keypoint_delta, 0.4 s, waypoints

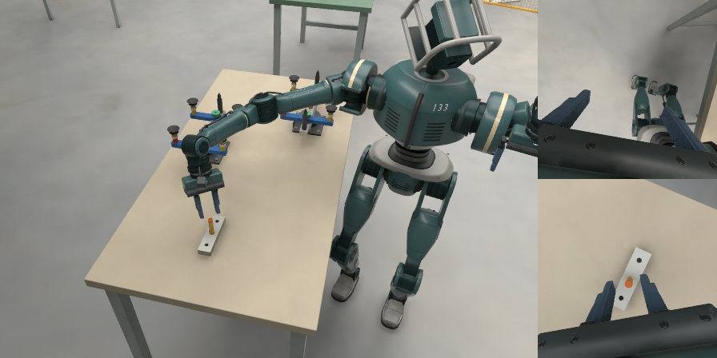R -173 947 903, 13 94 -31, -91 -1 -41, 39. L 631 721 823, 0 100 0, -88 0 48, 110. Base. Camera 1065, 0 67 74, 100 -1 0

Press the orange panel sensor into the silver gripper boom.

R501533500 L500500500 B500500500
